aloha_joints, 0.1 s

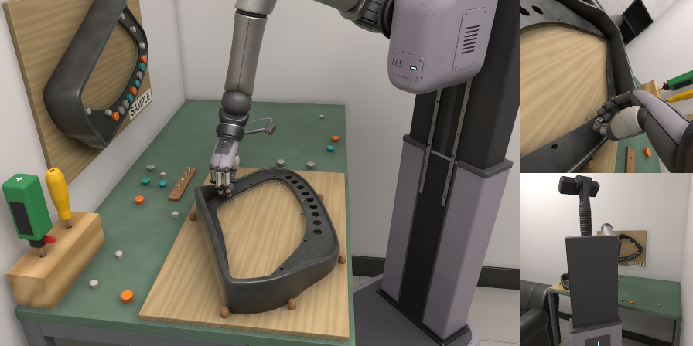R joints 117 7 -7 106 -62 33 19, 480 -154 40, 0 0 -100, 79 62 0, 11, tips 12 28 105, 20 52 105, 6 51 105, -8 34 53. Torso joints 805. Base. Camera 880 645 583, -45 -75 -49, -85 53 -1
[2.043, 0.117, -0.118, 1.846, -1.083, 0.574, 0.323, 0.14, 0.012, 0.028, 0.105, 0.020, 0.052, 0.105, 0.006, 0.051, 0.105, -0.008, 0.034, 0.053, 0.805, 0.000, 0.000, 0.000]

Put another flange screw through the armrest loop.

[2.047, 0.117, -0.119, 1.850, -1.085, 0.573, 0.324, 0.16, 0.012, 0.026, 0.104, 0.020, 0.053, 0.105, 0.006, 0.051, 0.105, -0.008, 0.034, 0.055, 0.805, 0.000, 0.000, 0.000]
